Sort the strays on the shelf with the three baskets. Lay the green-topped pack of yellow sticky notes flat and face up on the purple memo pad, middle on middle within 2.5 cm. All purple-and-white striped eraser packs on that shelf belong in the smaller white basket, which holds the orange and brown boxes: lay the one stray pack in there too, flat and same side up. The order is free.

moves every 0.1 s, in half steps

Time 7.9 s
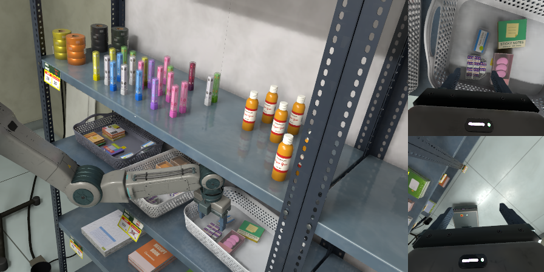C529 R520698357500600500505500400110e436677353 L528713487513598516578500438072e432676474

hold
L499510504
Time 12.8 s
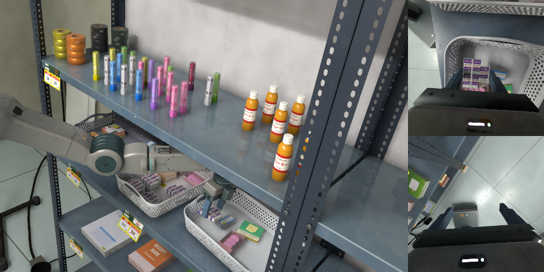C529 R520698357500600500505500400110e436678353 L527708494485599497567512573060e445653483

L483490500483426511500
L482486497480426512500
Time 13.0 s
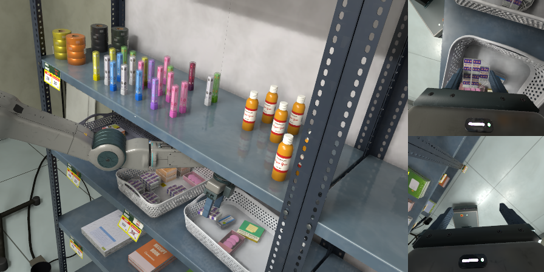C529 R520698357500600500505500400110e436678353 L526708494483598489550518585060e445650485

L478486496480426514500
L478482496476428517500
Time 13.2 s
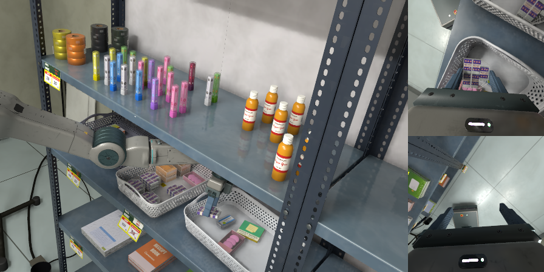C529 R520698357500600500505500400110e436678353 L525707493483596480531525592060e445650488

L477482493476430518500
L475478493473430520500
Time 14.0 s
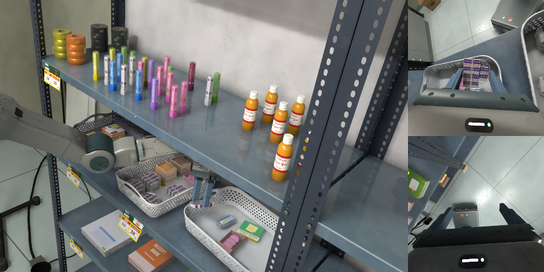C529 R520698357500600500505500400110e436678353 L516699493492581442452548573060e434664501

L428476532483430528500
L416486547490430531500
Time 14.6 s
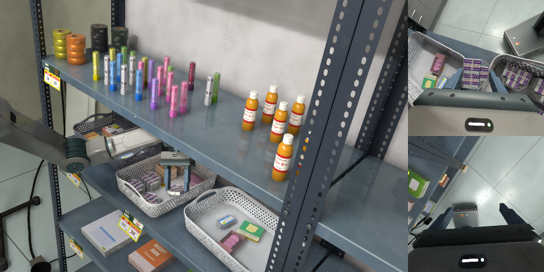C529 R520698357500600500505500400110e436677353 L496700508507581442410530531060e409681519

L423528582528436534500
L436528578531436531500
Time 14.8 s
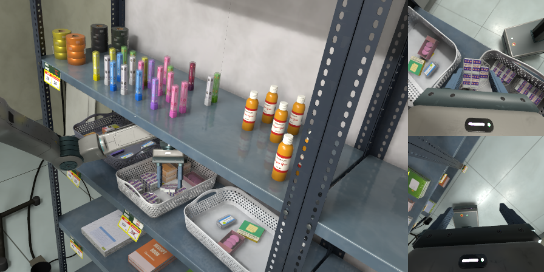C529 R520698357500600500505500400110e436677353 L490702514508586450403519516060e402683524

L446526573532436529500
L461522567530436527500
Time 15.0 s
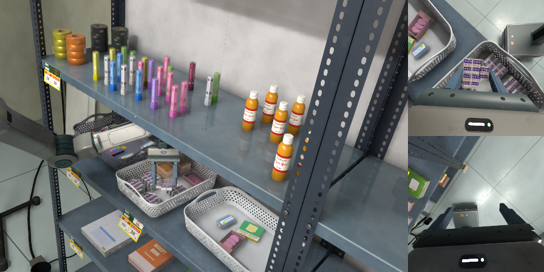C529 R520698357500600500505500400110e436677353 L486705521509591459401510500060e397684527

L475518559527434525500
L490516548524430522500
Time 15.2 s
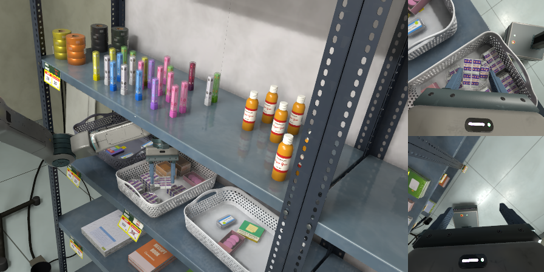C529 R520698357500600500505500400110e436677353 L484706526510594468402504482060e394684529

L503514537521428519500
L513514528516430513500
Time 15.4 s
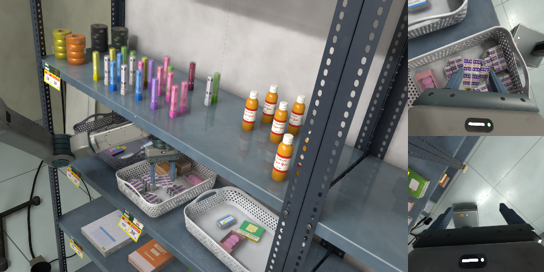C529 R520698357500600500505500400110e436677353 L484708529510596475407500462060e394684529

L518510520512436509500
L516508513509448505500
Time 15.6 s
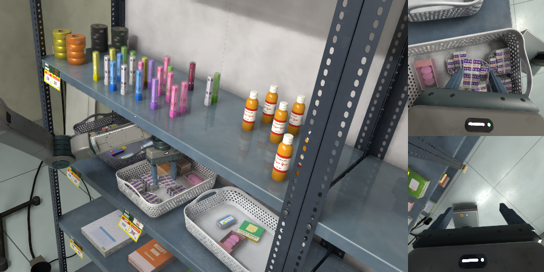C529 R520698357500600500505500400110e436677353 L486709530512597480416500446060e394685528

L512504509506462502500
L507500505504478501500
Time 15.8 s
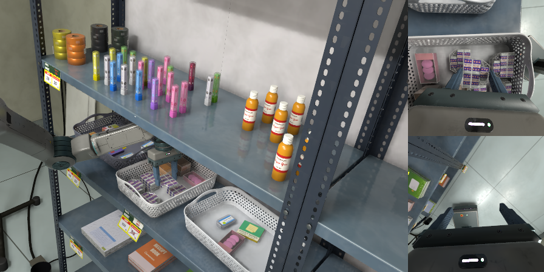C529 R520698357500600500505500400110e436677353 L487710531513598483422500438060e395685527

L502498501
hold
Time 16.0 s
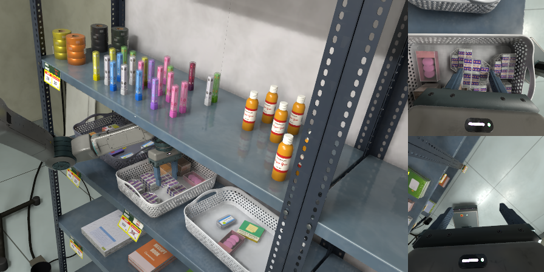C529 R520698357500600500505500400110e436677353 L488710532513598484423500436060e395685527

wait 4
L497496497
L498496495
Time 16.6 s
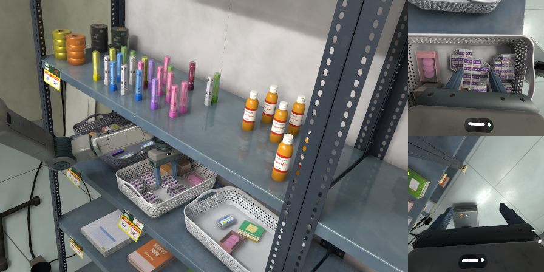C529 R520698357500600500505500400110e436677353 L488710531513598484423500436060e395685526

hold
hold
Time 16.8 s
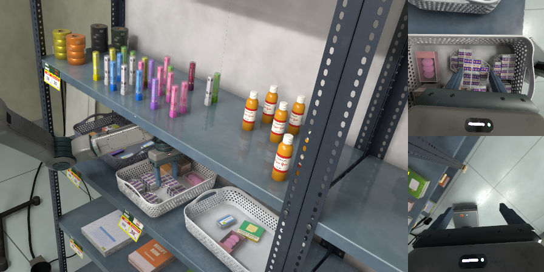C529 R520698357500600500505500400110e436677353 L488710531513598484423500436060e395685526

hold
L512498502
L527500508500498500500
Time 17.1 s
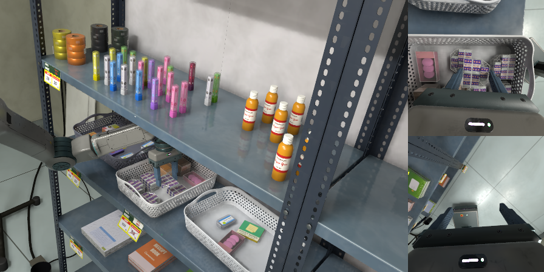C529 R520698357500600500505500400110e436677353 L488710531513598484423500436060e396685526

L546506514
R499498497 L556512517
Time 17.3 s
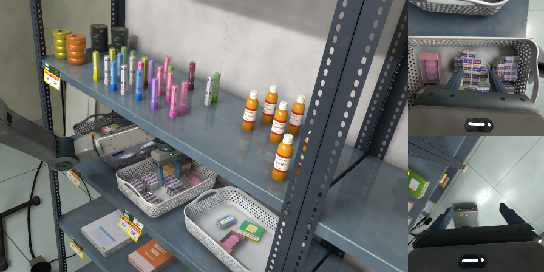C529 R520698357500600500505500400110e436677353 L491711532513598484424500435060e399684525

L550520515
L537524510
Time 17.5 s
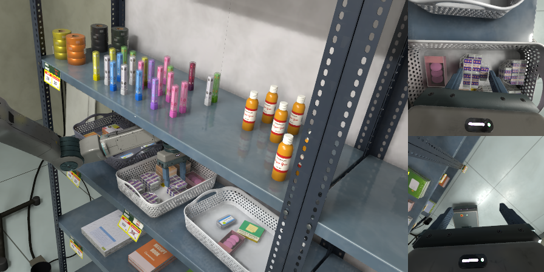C529 R520698357500600500505500400110e436677353 L496712534513598484424499435060e404683523

L519524505
L508522501
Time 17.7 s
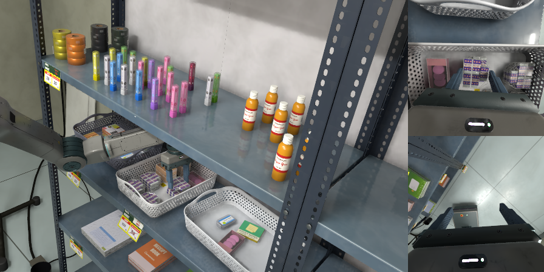C529 R520698357500600500505500400110e436677353 L499715535513598484424499435060e406682522

L501520498
L499520497501500498512
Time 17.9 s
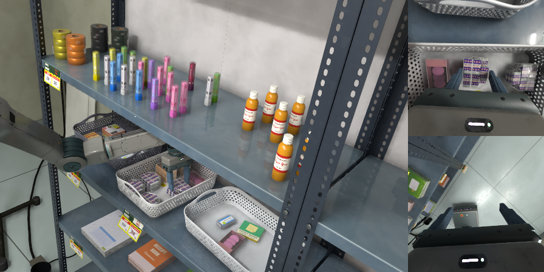C529 R520698357500600500505500400110e436677353 L499717535513598484424500435060e406682521

hold
hold
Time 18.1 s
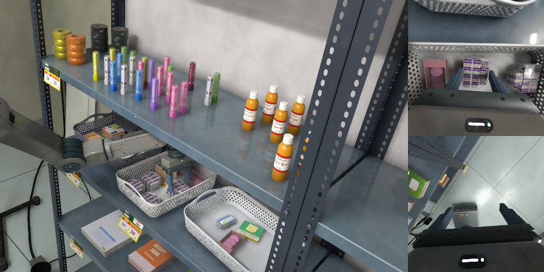C529 R520698357500600500505500400110e436677353 L499719535513598484424500435060e405683521

hold
hold
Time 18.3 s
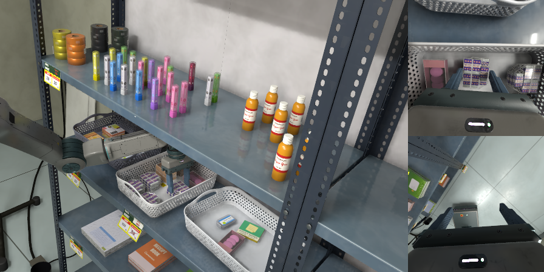C529 R520698357500600500505500400110e436677353 L499719535514598484424500435071e405683521

L496498499
hold
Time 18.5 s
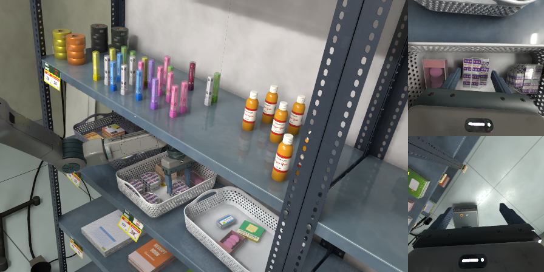C529 R520698357500600500505500400110e436677353 L499719535514598484424500435072e405683521

hold
hold
L499482497
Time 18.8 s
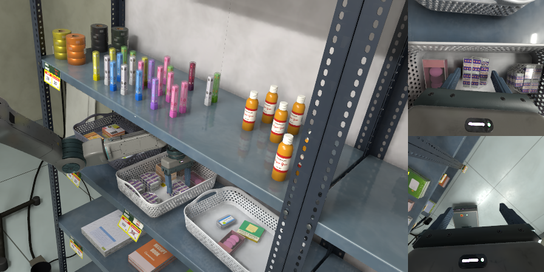C529 R520698357500600500505500400110e436677353 L499719535514598484424500435072e405683521

L501466496498500499500
L511444489492498493500
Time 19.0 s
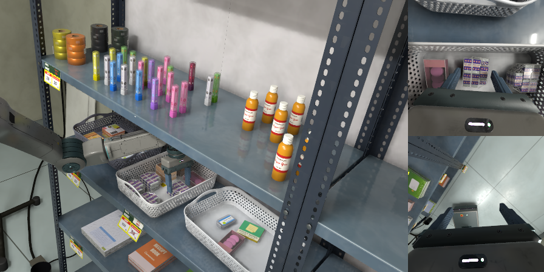C529 R520698357500600500505500400110e436677353 L499717535514598484424500435072e405683521

L524430477484496485500
L547426460471492474500
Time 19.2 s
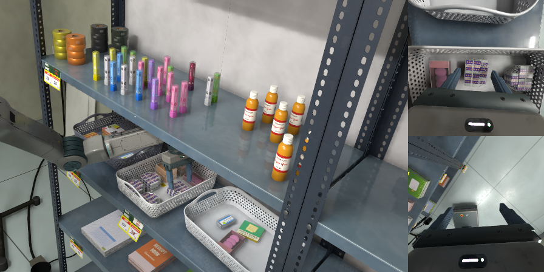C529 R520698357500600500505500400110e436677353 L501712534517597481424500435072e406681522

L571428444464488467504
L591436430459486463500
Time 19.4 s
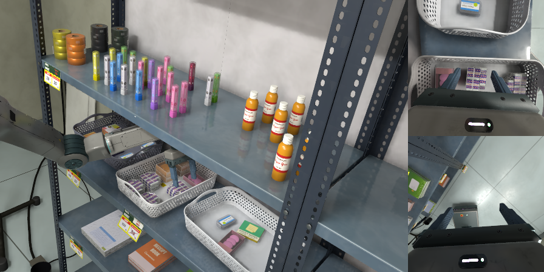C529 R520698357500600500505500400110e436677353 L506707530526593473426500433072e407680523

L603444422460484465506
L611458418468484473500
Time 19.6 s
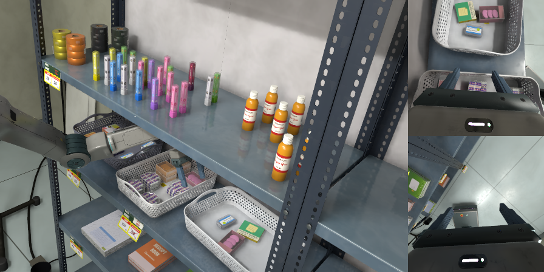C529 R520698357500600500505500400110e436677353 L514702524536586464429500429078e410679521

L613472417476482480500
L615490418484482487500
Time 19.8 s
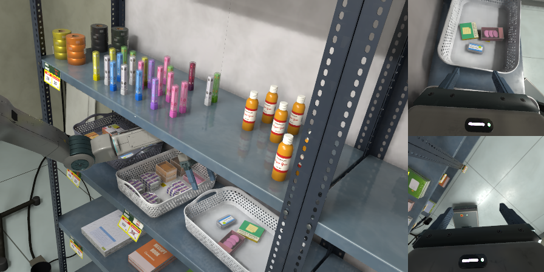C529 R520698357500600500505500400110e436677353 L523700518543580459432498426078e415678517

L613508419490482492500
L609524422495482496500
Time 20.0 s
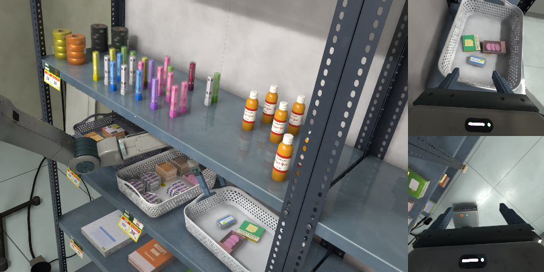C529 R520698357500600500505500400110e436677353 L533700511547577458436497423078e421675511

L604536424501482498500
L602546426504480500500
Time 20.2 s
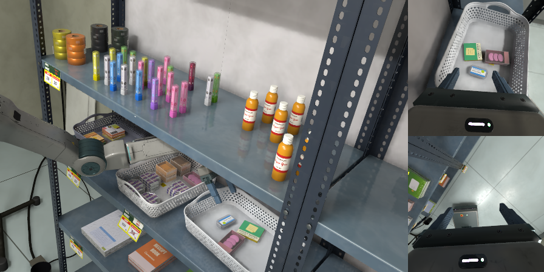C529 R520698357500600500505500400110e436677353 L542703505550577459440496420078e427672505

L596550428506480500500
L581546435506482500500
